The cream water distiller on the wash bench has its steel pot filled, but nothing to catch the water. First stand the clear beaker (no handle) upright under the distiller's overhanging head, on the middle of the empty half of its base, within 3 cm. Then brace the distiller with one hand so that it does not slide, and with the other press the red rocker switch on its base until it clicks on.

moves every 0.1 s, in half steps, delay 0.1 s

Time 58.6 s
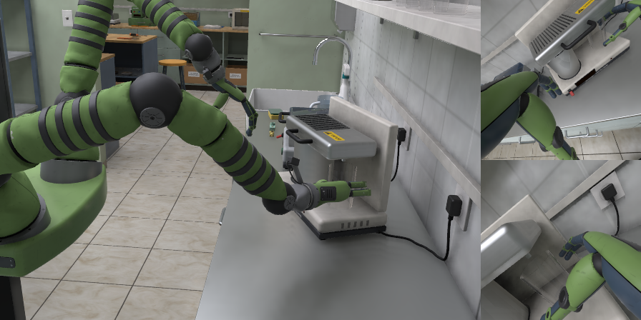C520 R568624548531535589595486472110t515479643i523603644m506604644e462549474 L494604601487599503403488479118t515527641i523390644m506390644e404497637

R474498466456504494500 L491566475505472505500
R475500478450504493500e470434552 L491570475506472503500
R472506484448502495500 L492572473506474501500
R471506488446502496500 L492574473506474499500
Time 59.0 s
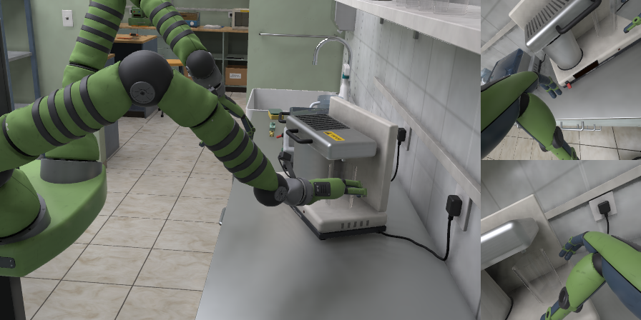C520 R565626543534554577594477475110t515479643i523603644m506604644e457539480 L493615597484599504408486464118t515527641i523390644m506390644e416499634

R471510490446500498500 L492572471505474497500
R469512492448498499500 L492572471505476495500
R467514493448496499500 L490572468503478492500
R466514495448494499500 L490572468503480490500
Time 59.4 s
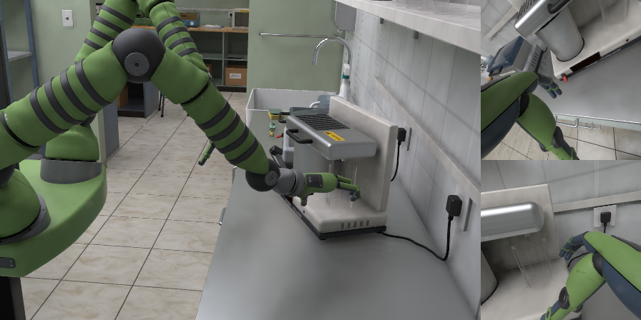C520 R560629540534573559594470484110t515479643i523603644m506604644e453531491 L492627593485599505413489451118t515527641i523390644m506390644e427503628

R466518497447492501500 L492566469502484488500
R464520499447492501500 L492562469500486486500
R462522501447490501500 L494556471500490486500
R461522503447490501500 L494550473498492486500
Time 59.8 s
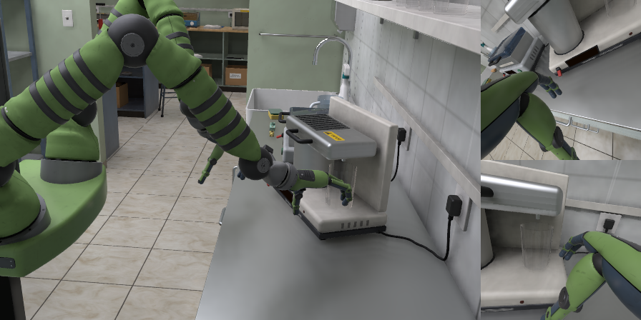C520 R555634539531587538594467497110t515479643i523603644m506604644e448527504 L492637588492600504417495444118t515527641i523390644m506390644e436507622

R463520503451488501500 L495542475498494486500
R465520503455488502500 L495536477498496486500
R469518502462490501500 L497530481498496488500
R474514500468492499500 L496526483
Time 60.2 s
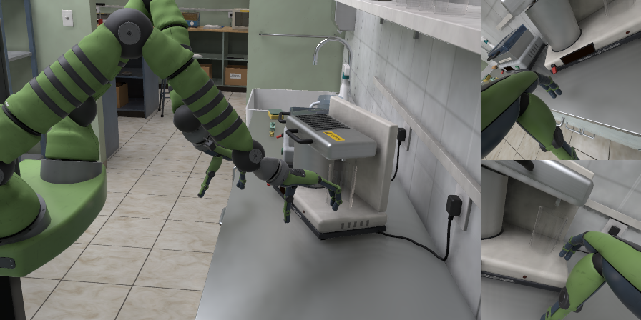C520 R549638539529594517594469511110t515479643i523603644m506604644e443526517 L492644585499600503419501442118t515527641i523390644m506390644e442511617

R478510501474492498500 L498520486499498492500
R482508499480494499500 L498516488
L497510492499500494500
hold
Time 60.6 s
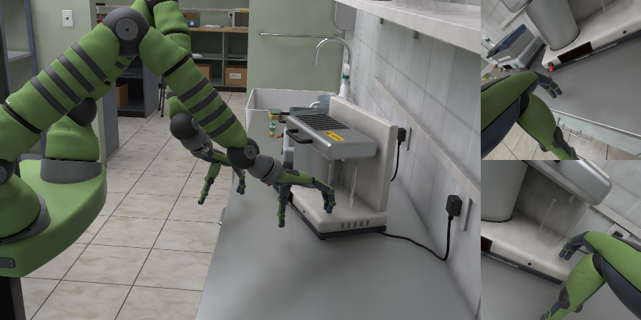C520 R547639538529596507594470518110t515479643i523603644m506604644e440526524 L492647583502600502419503441118t515527641i523390644m506390644e445513615

R496500499
hold
hold
R498498500
hold
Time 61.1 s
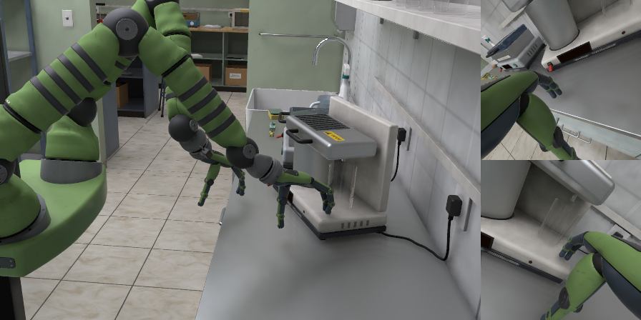C520 R546639538529596506594471518110t515479643i523603644m506604644e440526525 L492647583503600502419504441118t515527641i523390644m506390644e446513615

hold
hold
L496498497
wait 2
Lt506497502i500497499m500499500
Lt535475504i501485495m500489500
Lt567436492i503464483m499469496
Lt565401467i503460477m499455489
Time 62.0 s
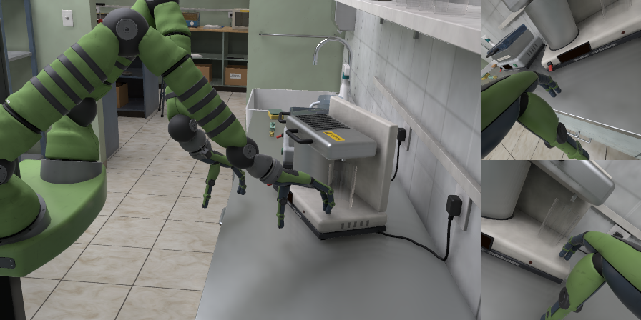C520 R546639538529596506594471518110t515479643i523603644m506604644e440526525 L492647582503600502419504441112t556501644i525371637m506375644e446513615

Lt522388446i502474482m498455479
Lt483416454i501488489m499475484
Li501491491m499487488
L498498500t485486493m500493493
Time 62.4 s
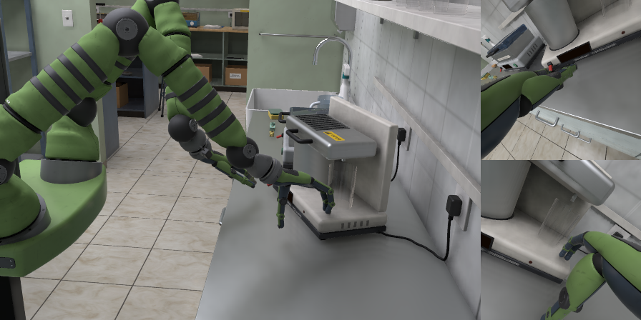C520 R546639538529596506594471518110t515479643i523603644m506604644e440526525 L492647582503600502419504441033t573385588i527342616m504331623e446513615

Lt491494497
R498500500 Lt493496498
R498504500 Lt494497499
R498508500
